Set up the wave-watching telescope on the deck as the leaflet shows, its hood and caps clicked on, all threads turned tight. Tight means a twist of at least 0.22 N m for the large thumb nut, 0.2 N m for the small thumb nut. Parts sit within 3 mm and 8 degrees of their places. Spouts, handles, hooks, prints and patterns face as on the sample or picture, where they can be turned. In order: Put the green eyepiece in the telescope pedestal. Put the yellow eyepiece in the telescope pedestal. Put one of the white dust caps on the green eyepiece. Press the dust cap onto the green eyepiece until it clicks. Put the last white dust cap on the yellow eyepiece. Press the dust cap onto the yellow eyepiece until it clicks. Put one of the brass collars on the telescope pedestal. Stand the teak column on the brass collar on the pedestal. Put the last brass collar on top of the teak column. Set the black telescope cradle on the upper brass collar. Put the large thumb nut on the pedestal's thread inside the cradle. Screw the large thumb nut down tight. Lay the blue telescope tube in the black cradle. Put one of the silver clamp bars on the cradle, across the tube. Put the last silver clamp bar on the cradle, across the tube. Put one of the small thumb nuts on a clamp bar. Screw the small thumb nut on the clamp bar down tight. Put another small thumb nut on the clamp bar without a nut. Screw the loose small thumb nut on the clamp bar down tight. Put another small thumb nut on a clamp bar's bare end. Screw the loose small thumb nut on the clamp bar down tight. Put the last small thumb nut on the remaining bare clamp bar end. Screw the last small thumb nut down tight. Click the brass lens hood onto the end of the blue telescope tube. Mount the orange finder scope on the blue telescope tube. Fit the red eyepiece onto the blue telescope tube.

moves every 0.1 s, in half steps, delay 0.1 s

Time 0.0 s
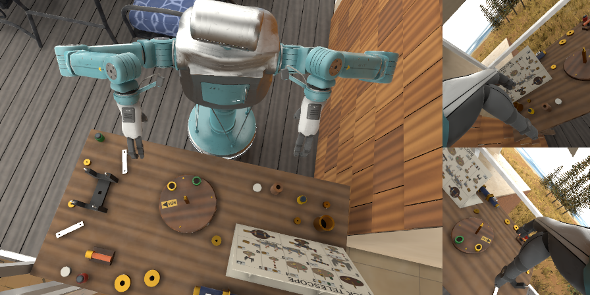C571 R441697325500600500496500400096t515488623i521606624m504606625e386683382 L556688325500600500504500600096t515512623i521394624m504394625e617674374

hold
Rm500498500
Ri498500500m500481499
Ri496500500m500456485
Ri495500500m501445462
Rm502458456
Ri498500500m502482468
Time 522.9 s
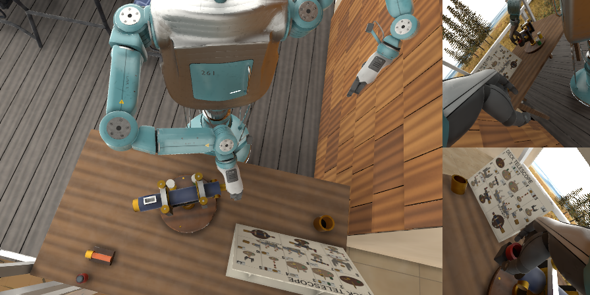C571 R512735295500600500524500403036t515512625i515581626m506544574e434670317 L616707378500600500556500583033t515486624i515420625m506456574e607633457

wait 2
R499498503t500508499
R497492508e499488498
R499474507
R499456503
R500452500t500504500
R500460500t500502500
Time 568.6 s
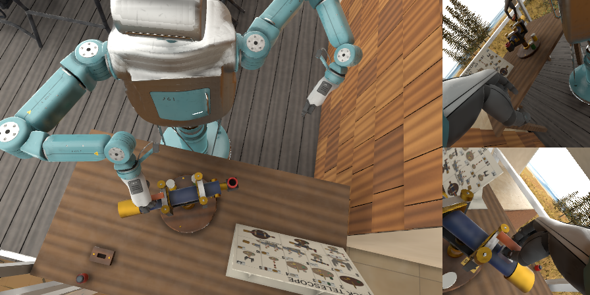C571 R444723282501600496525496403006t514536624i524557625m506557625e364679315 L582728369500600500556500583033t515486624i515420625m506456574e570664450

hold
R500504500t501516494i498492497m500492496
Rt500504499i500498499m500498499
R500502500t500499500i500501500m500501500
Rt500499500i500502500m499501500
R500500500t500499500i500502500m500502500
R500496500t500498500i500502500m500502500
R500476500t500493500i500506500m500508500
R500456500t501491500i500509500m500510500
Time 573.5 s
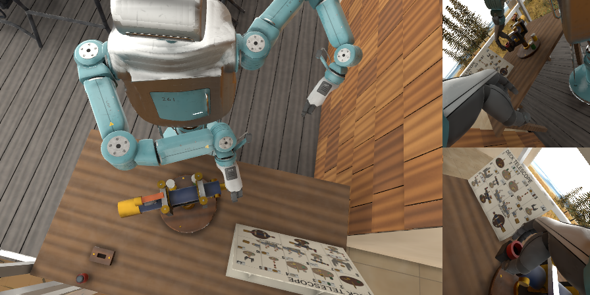C571 R512735296501600500523500403052t515513624i524580625m506580626e433683308 L582728369500600500556500583033t515486624i515420625m506456574e570664450

R502500490
R502500490
R502500490
Rt500502500
Rt500504500
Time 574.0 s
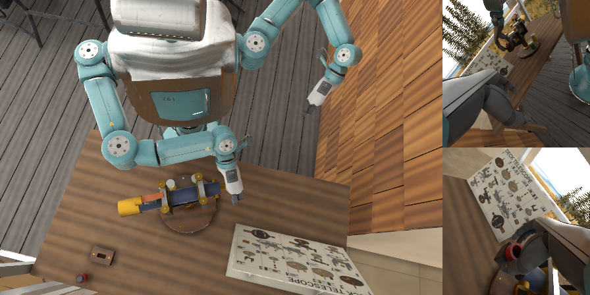C571 R512735294501600500523500403056t515510624i524580625m506580626e433683308 L582728369500600500556500583033t515486624i515420625m506456574e570664450

hold
Rt501506500
hold
Rt501507500
hold
Rt501507500
hold
Rt500507500
hold
R500500496t500507500
R501500493t501507500
Rt501508500
R500500491
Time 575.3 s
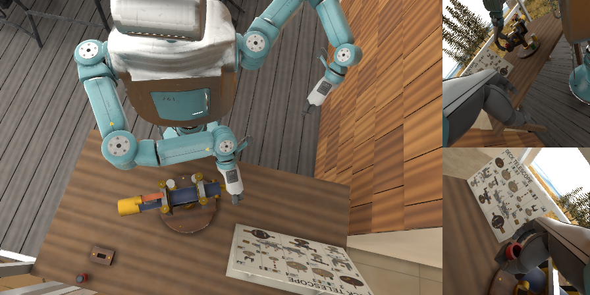C571 R512735294501600500523500403054t515511625i524580625m506580626e433683308 L582728369500600500556500583033t515486624i515420625m506456574e570664450

R500500491
hold
Rt501510499
hold
Rt501511499
hold
Rt500511499
Rt500512499
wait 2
R498496501
R498492505t501512499
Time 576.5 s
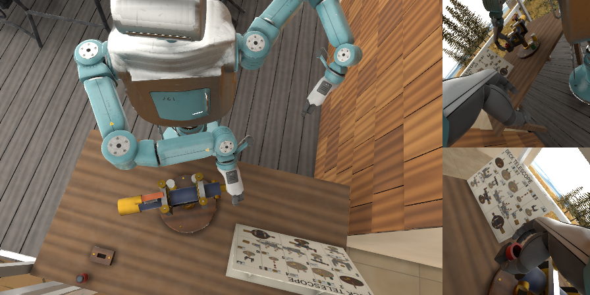C571 R512735294501600500523500403054t515512625i524580625m506580626e433683308 L582728369500600500556500583033t515486624i515420625m506456574e570664450

R497474503
R500456500
R499452498
R499460498t500506499
R498474496t500505499
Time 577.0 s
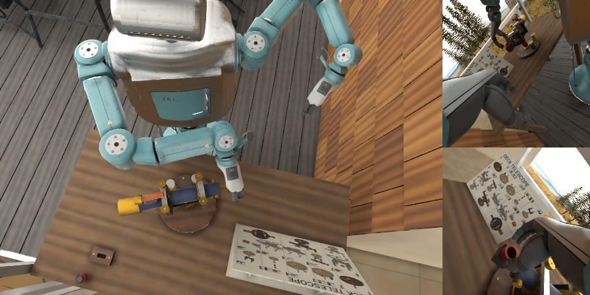C571 R512729295501600500523500403048t516517624i524580625m506580626e433680308 L582728369500600500556500583033t515486624i515420625m506456574e570664450

Rt499495500
Rt499492501
Rt499492501
hold
hold
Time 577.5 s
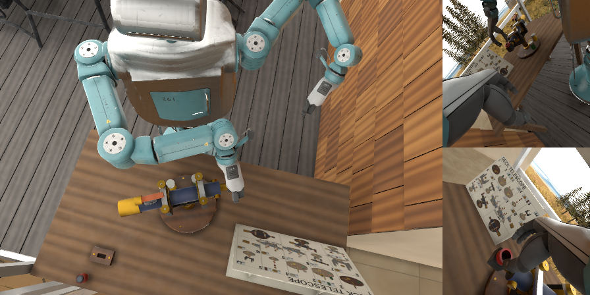C571 R512725295501600500523500403050t515515624i524580625m506580626e433678308 L582728369500600500556500583033t515486624i515420625m506456574e570664450

hold
Rt501498500i500502501
Rt500493501i498508502m499489495
Rt500485501i495516501m498473480
Rt500479499i494520498m499467462
Rt500481498i493516497m501477458
Rm501490471
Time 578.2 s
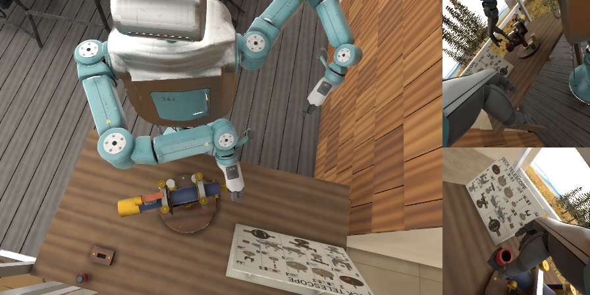C571 R512725295501600500523500403063t515496625i519599626m505549596e433678308 L582728369500600500556500583033t515486624i515420625m506456574e570664450

hold
Rm500499495
hold
R490494493500504500500t500510501i500495501
R471482484502510495500t500515501i500490501
R445470470502516490500t500515501i500488501e446482483
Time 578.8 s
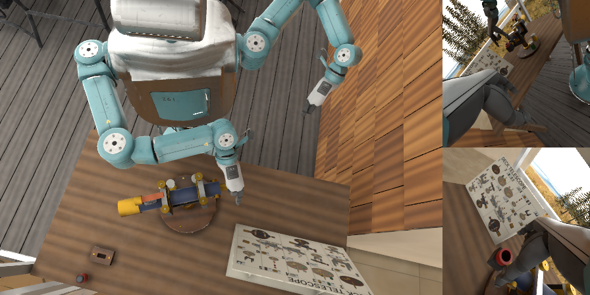C571 R512725295501600500523500403071t515488623i515605624m506544575e432678308 L582728369500600500556500583033t515486624i515420625m506456574e570664450

R422464458502518490500t500512500i500487500e423470480
R407464450500520491500t500513500i500487500e406474481
R401470446500520491500t500512500i500487500e401490485
R397480446502520490500t500506500i500494500e397502491
R396488444500518491500t500503500i500495500e399504499
